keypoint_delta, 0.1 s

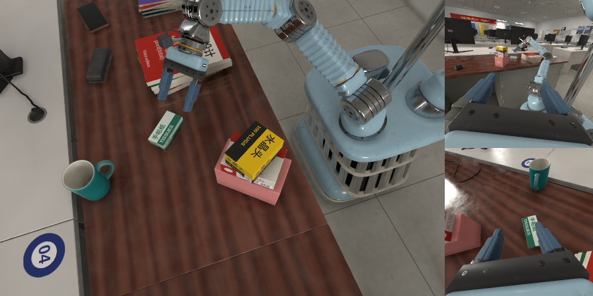R -152 576 417, -36 65 -67, -87 2 49, 68. L 751 474 321, -99 8 15, 16 12 98, 94. Camera 703, -5 90 44, 100 6 0

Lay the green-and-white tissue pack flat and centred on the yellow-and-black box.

R470538506510506505507505499 L500500500499500500499500500
